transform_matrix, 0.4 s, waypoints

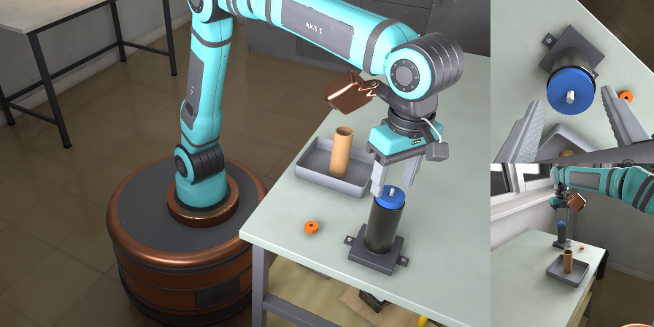R 660 -368 180, 0 0 -100, -69 -72 0, 57. Camera 643 -1002 686, -30 72 -62, 93 38 -1
matrix: 0.721 -0.692 0.000 0.660 -0.692 -0.721 0.005 -0.368 -0.003 -0.004 -1.000 0.180; gripper: 0.057

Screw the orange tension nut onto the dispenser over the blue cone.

matrix: 0.691 -0.723 0.001 0.585 -0.723 -0.691 0.003 -0.365 -0.001 -0.002 -1.000 0.194; gripper: 0.048
